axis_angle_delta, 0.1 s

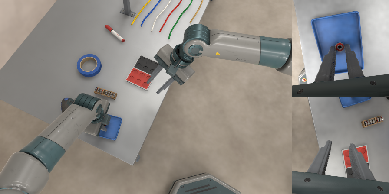R 671 189 156, -1 43 -90, 83 50 23, 42. L 601 422 18, 0 0 -100, 87 -50 0, 21. Camera 375 289 851, 35 -7 -93, -24 -97 -1

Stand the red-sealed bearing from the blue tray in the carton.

right position: 0.2 0.7 -0.4; rotation: 0.34 0.25 -0.91 2.5
left position: 0.0 0.0 0.0; gripper: 1.8
